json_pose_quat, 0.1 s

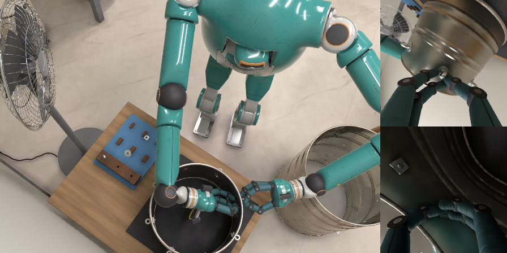R 601 100 130, -22 89 -40, -50 -46 -74, 2, tips 0 -11 130, 12 0 127, -12 15 132. L 584 124 142, 50 -86 -1, 76 45 -48, 0, tips 0 8 145, 12 -16 148, -12 -1 143. Base. Camera 821 -29 1253, -35 -7 -93, -30 95 4
{"right": {"position": [0.601, 0.100, 0.130], "rotation": [0.495, -0.821, 0.163, 0.232], "gripper": 0.002, "thumb": [0.000, -0.011, 0.130], "index": [0.012, 0.000, 0.127], "middle": [-0.012, 0.015, 0.132]}, "left": {"position": [0.584, 0.124, 0.142], "rotation": [0.506, 0.192, 0.684, -0.490], "gripper": 0.000, "thumb": [0.000, 0.008, 0.145], "index": [0.012, -0.016, 0.148], "middle": [-0.012, -0.001, 0.143]}, "base": [0.000, 0.000, 0.000]}

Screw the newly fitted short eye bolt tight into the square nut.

{"right": {"position": [0.601, 0.101, 0.130], "gripper": 0.000, "thumb": [0.000, -0.003, 0.125], "middle": [-0.012, 0.002, 0.126]}, "left": {"position": [0.584, 0.124, 0.143], "rotation": [0.505, 0.192, 0.684, -0.490], "gripper": 0.012, "thumb": [0.000, 0.017, 0.145], "index": [0.012, -0.016, 0.146], "middle": [-0.012, -0.016, 0.146]}}
